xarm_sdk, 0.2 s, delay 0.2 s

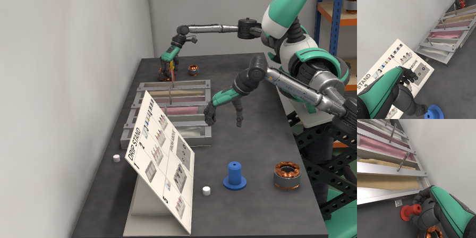R 603 -356 60, 1 0 -100, 76 65 0, 22, tips 15 27 124, 24 65 125, 6 65 125, -10 40 66, -21 39 60. L 419 432 198, 0 0 -100, -90 44 -1, 71, tips 15 -4 125, 21 -90 126, 4 -90 126, -13 -90 122, -27 -92 108. Base. Camera 539 1632 845, 2 -89 -46, -100 1 -7
right.set_servo_cartesian([602.8, -356.3, 59.9, 179.9, 0.5, 130.5])
right.set_gripper_position(197)
right.move_thumb(15.2, 27.5, 124.3)
right.move_index(23.8, 64.7, 125.2)
right.move_middle(6.1, 64.7, 125.4)
right.move_ring(-10.0, 40.1, 66.3)
right.move_little(-21.0, 39.2, 59.6)
left.set_servo_cartesian([418.8, 431.5, 197.8, -179.7, -0.1, -116.0])
left.set_gripper_position(626)
left.move_thumb(14.9, -3.9, 124.7)
left.move_index(21.5, -89.5, 126.0)
left.move_middle(3.8, -89.7, 125.8)
left.move_ring(-12.9, -90.1, 121.7)
left.move_little(-27.3, -91.9, 108.3)
base.move(0.0, 0.0, 0.0)

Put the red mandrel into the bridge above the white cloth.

right.set_servo_cartesian([602.9, -356.3, 59.8, 179.9, 0.5, 130.5])
right.set_gripper_position(42)
right.move_thumb(16.3, 38.1, 122.2)
right.move_index(22.8, 59.9, 124.0)
right.move_middle(6.1, 60.7, 123.5)
right.move_ring(-9.9, 40.1, 63.3)
right.move_little(-21.0, 39.2, 57.6)
left.set_servo_cartesian([418.8, 431.6, 197.8, -179.7, -0.1, -116.0])
left.set_gripper_position(624)
left.move_thumb(15.0, -3.9, 124.7)
left.move_index(21.5, -89.7, 126.0)
left.move_middle(3.8, -89.9, 125.8)
left.move_ring(-12.8, -90.3, 121.7)
left.move_little(-27.5, -91.4, 108.7)
